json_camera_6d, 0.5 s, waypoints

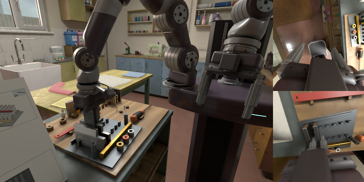R -148 116 515, 0 94 33, 41 -30 86, 16. L 205 35 364, -23 96 13, -64 -25 73, 94. Base. Camera 365, 1 -94 -33
{"right": {"position": [-0.148, 0.116, 0.515], "rotation": [-0.911, -0.139, 0.388, 0.413, -0.305, 0.859], "gripper": 0.016}, "left": {"position": [0.205, 0.035, 0.364], "rotation": [-0.737, -0.083, -0.671, -0.636, -0.252, 0.730], "gripper": 0.094}, "base": [0.000, 0.000, 0.000]}

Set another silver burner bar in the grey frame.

{"right": {"position": [-0.148, 0.060, 0.511], "rotation": [-0.911, -0.146, 0.386, 0.412, -0.306, 0.858], "gripper": 0.016}, "left": {"position": [0.205, 0.035, 0.364], "rotation": [-0.737, -0.083, -0.671, -0.636, -0.252, 0.730], "gripper": 0.094}, "base": [0.000, 0.000, 0.000]}
